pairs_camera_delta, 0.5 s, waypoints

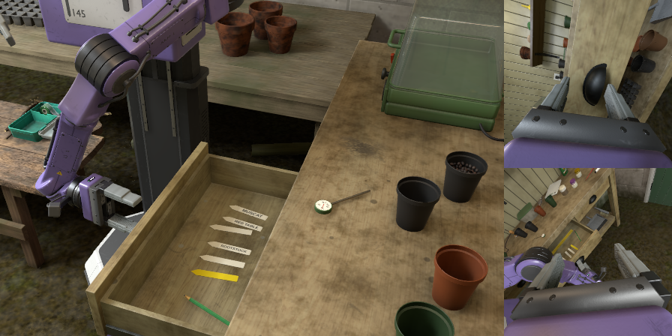R -456 -196 865, 55 83 -14, -82 50 -26, 94. L -242 96 1071, 89 31 -35, -6 82 57, 66. Camera 776, 1 -81 -59

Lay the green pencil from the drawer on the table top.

R: position x=+0 y=+0 z=+0 | L: position x=+0 y=-41 z=-64 rotation rx=-10.4 ry=-18.1 rz=+9.4
